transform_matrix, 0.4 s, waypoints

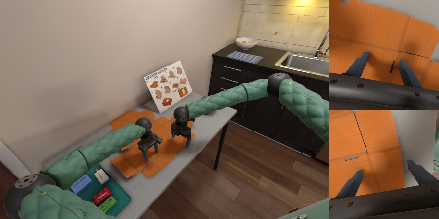R 745 -23 34, 2 1 -100, -93 -37 -2, 103. L 730 174 22, -16 -7 -98, -38 93 0, 70. Base. Camera 130 330 816, 73 -31 -61, -41 -91 -4
right matrix: 0.374 -0.927 0.022 0.745 -0.928 -0.374 0.008 -0.023 0.001 -0.024 -1.000 0.034; gripper: 0.103
left matrix: -0.912 -0.376 -0.163 0.730 -0.370 0.927 -0.067 0.174 0.176 -0.001 -0.984 0.022; gripper: 0.070
base: 0.000 0.000 0.000

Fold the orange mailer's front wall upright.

right matrix: 0.371 -0.928 0.018 0.748 -0.929 -0.371 0.006 -0.012 0.001 -0.019 -1.000 0.010
left matrix: -0.912 -0.376 -0.164 0.731 -0.370 0.927 -0.068 0.174 0.177 -0.001 -0.984 0.022
